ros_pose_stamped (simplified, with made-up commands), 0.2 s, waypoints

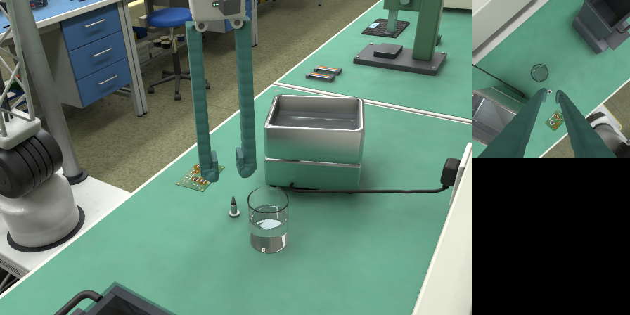R 662 57 124, 0 -2 -100, -74 -67 1, 34. Camera 1051 -475 566, -48 69 -55, 84 54 -6
pose: {position: {x: 0.6621, y: 0.0573, z: 0.1243}, orientation: {x: 0.914, y: -0.406, z: 0.001, w: 0.008}}
gripper: {position: 0.0343}

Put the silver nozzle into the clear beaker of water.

pose: {position: {x: 0.6600, y: 0.0631, z: 0.0952}, orientation: {x: 0.914, y: -0.405, z: -0.001, w: 0.001}}
